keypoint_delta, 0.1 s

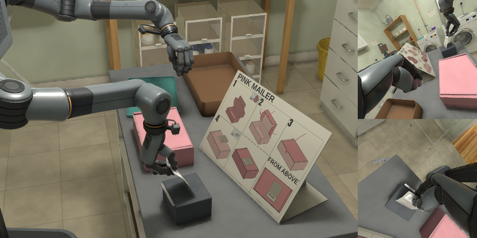R -29 877 1054, 57 79 22, -73 61 -30, 0, tips 16 40 123, 24 52 124, 6 54 123, -13 49 121. L -8 836 1534, 7 93 -35, -62 32 72, 0, tips 16 -43 122, 24 -53 125, 6 -52 125, -13 -52 121. Base. Camera 1044, -1 56 83, 100 1 0

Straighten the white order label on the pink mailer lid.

R506472503t502511497i499494497m500497499r500500500 L499500500t500499500i500501499m500502500r499499500 B500500500
